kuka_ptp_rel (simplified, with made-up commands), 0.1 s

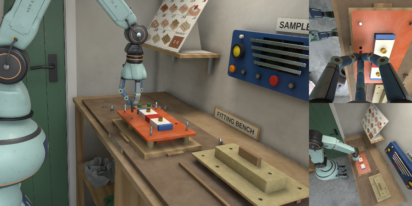R joints 8 12 120 2 42 20, 388 -56 146, -1 0 -100, 87 -50 -1, 5, tips 0 -11 146, 8 5 146, -9 5 146. Torso joints 291. Base. Camera -24 -1075 475, 43 86 -29, 90 -43 6

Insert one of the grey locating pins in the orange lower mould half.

PTP_REL {A1 -0.19, A2 0.65, A3 -0.07, A4 -0.31, A5 -0.30, A6 0.42}
GRIP(0.0)
